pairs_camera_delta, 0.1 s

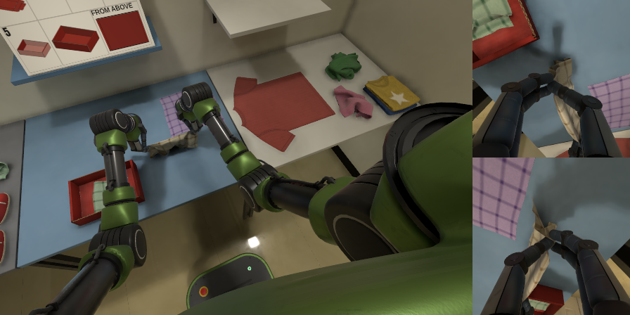R -176 -115 914, 0 51 86, 79 52 -31, 0, tips 0 -5 146, 12 5 147, -12 5 147. L -358 -44 872, 0 50 86, 6 -86 50, 0, tips 0 3 140, 12 -5 144, -12 -5 144. Base. Camera 842, 0 -50 -86

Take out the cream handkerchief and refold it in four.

R: position x=+8 y=+19 z=-2 rotation rx=+0.0 ry=-0.2 rz=-0.4 thumb thumb_x=+0 thumb_y=+27 thumb_z=-17 index index_x=+0 index_y=-20 index_z=-11 middle middle_x=+0 middle_y=-22 middle_z=-12 | L: position x=+7 y=+17 z=-2 rotation rx=+0.0 ry=+0.3 rz=+0.4 thumb thumb_x=+0 thumb_y=-14 thumb_z=-8 index index_x=+0 index_y=+12 index_z=-6 middle middle_x=+0 middle_y=+12 middle_z=-7 | base forward=+0 left=+0 turn_left=+0.0
